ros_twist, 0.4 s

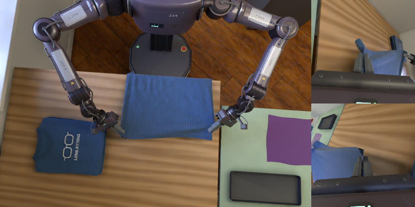R 626 -182 914, 45 66 -60, 42 -75 -51, 3. L 595 261 907, 59 -62 -51, -18 -72 67, 3. Base. Camera 644 -22 2074, -14 0 -99, -5 100 1

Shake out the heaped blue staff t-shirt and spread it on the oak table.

right_twist: {linear: {x: 0.017, y: -0.001, z: -0.004}, angular: {x: 0.01, y: 0.03, z: -0.05}}
right_gripper: {position: 0.000}
left_twist: {linear: {x: 0.018, y: 0.000, z: -0.003}, angular: {x: 0.03, y: 0.05, z: 0.03}}
left_gripper: {position: 0.004}
cmd_vel: {linear: {x: 0.000, y: 0.000}, angular: {z: 0.000}}
